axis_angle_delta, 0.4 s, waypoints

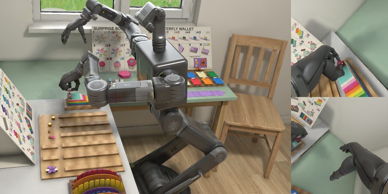R 368 -430 254, 0 0 -100, 100 0 0, 96, tips 15 -12 123, 21 106 124, 4 106 125, -13 107 122, -28 104 102. L 435 -211 68, 0 0 -100, -97 24 0, 8, tips 18 -30 107, 18 -62 108, 6 -45 64, -10 -42 58, -21 -41 52. Base. Camera 711 1493 1060, -33 -80 -50, -94 33 10

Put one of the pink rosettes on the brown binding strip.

right position: 0.0 0.1 0.0; rotation: -0.61 -0.76 0.21 0.1
left position: 0.0 0.0 -0.2; rotation: -0.92 0.00 -0.40 0.2; gripper: 0.0; thumb: 0.1 -0.5 -0.2; index: 0.1 0.5 -0.2; middle: 0.0 0.0 0.0; ring: 0.0 0.0 0.0; little: 0.0 0.0 0.0
base: 0.0 0.0 0.0
